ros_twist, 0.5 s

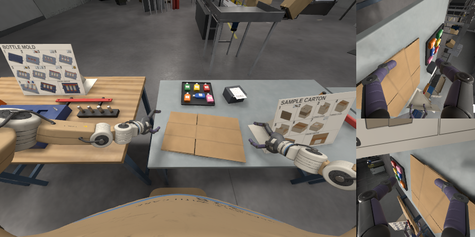R 419 -401 96, 81 23 -55, -58 9 -81, 79, tips 0 -48 146, 0 48 147. L 502 110 96, 70 -46 -55, 58 -9 81, 80, tips 0 49 146, 0 -48 146. Base. Head 0 52. Camera 93 -1 637, 61 0 -79, 0 -100 0

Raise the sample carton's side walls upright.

right_twist: {linear: {x: 0.007, y: 0.013, z: -0.077}, angular: {x: -0.01, y: -0.01, z: -0.02}}
right_gripper: {position: 0.079}
right_thumb: {thumb_x: 0.000, thumb_y: 0.000, thumb_z: 0.000}
right_index: {index_x: 0.000, index_y: 0.000, index_z: 0.000}
left_twist: {linear: {x: 0.002, y: -0.042, z: -0.082}, angular: {x: 0.01, y: -0.02, z: 0.00}}
left_gripper: {position: 0.081}
left_thumb: {thumb_x: 0.000, thumb_y: 0.000, thumb_z: 0.000}
left_index: {index_x: 0.000, index_y: 0.000, index_z: 0.000}
cmd_vel: {linear: {x: 0.000, y: 0.000}, angular: {z: 0.000}}
head: {pan: 0.00, tilt: 0.00}
